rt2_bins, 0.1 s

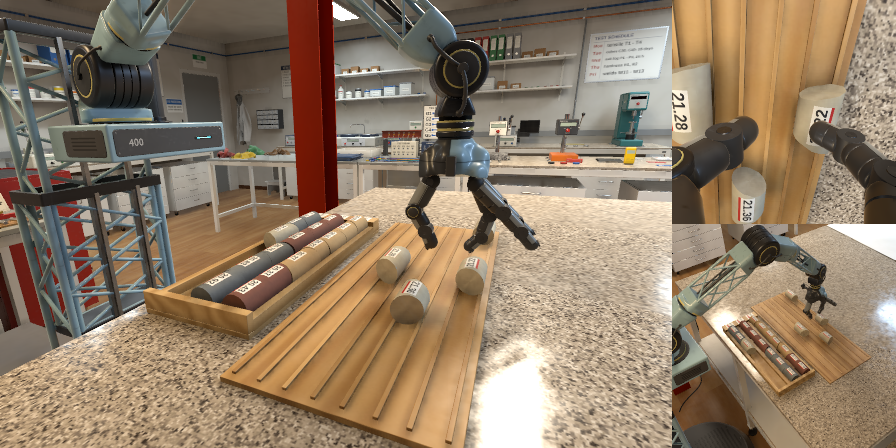R 848 19 92, 2 0 -100, 100 6 2, 44, tips 0 -34 175, 30 124 157, 0 33 178, -30 124 157. Base. Camera 931 -635 301, -41 87 -27, 91 42 -3

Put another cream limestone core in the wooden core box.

0 135 127 127 128 128 125 182 128 128 128 128 128 128 128 128 128 128 128 128 128 128 128
